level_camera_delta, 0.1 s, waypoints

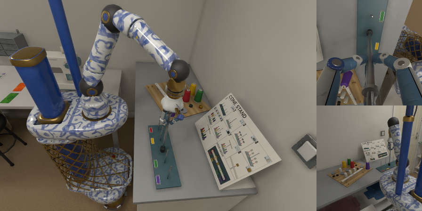R 94 501 474, 0 100 0, -96 0 27, 10, tips 0 -12 146, 12 7 146, -11 7 146. Base. Camera 1603, 6 66 75, 100 -9 0

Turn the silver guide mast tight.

R500499500500425499506t500496500i503501499m497502499 B500500500
